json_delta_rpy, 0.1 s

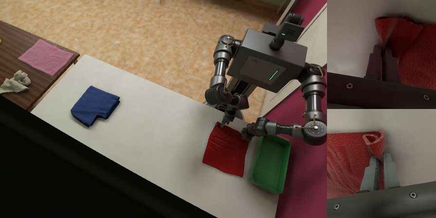R 394 -48 21, 33 0 -94, -94 0 -33, 9. L 399 116 31, -21 0 -98, 98 0 -21, 4. Base. Camera 1048 -227 1272, -41 -20 -89, -45 90 1

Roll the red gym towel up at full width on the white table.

{"right": {"grip": 0.04}, "left": {"grip": 0.02}}
